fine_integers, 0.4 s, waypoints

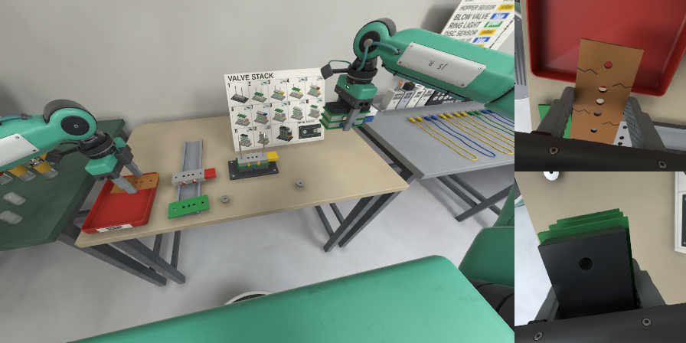R 562 -371 206, -1 0 -100, 100 0 -1, 56. L 530 284 98, 0 -11 -99, 100 -1 0, 55. Base. Camera 134 -16 498, 67 -13 -73, -19 -98 0
56154,-37102,20605,-22181,-22155,31,5579,52977,28374,9804,21810,21513,-1181,5532,0,0,0

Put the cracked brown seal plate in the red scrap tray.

56127,-37047,20854,-22202,-22176,68,4582,50826,35080,6832,21860,21500,-1181,4542,-4,0,2
